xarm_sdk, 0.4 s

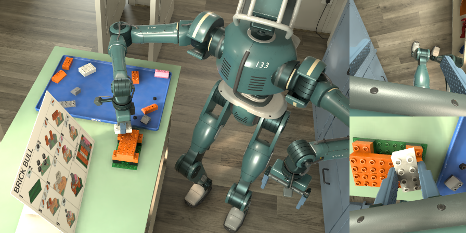R 450 -297 104, -1 -1 -100, -69 -73 2, 30. L 441 329 220, 0 0 -100, 0 -100 0, 110. Base. Camera 1268 391 1335, -59 -34 -74, -56 82 8
right.set_servo_cartesian([450.4, -297.1, 104.2, 179.1, -0.1, -43.3])
right.set_gripper_position(236)
left.set_servo_cartesian([440.8, 329.0, 220.4, -180.0, 0.0, 0.1])
left.set_gripper_position(850)
base.move(0.0, 0.0, 0.0)

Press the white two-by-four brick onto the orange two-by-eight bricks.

right.set_servo_cartesian([485.8, -246.2, 99.0, 179.6, -0.1, -61.6])
right.set_gripper_position(0)
left.set_servo_cartesian([440.8, 329.0, 220.2, -180.0, 0.0, 0.1])
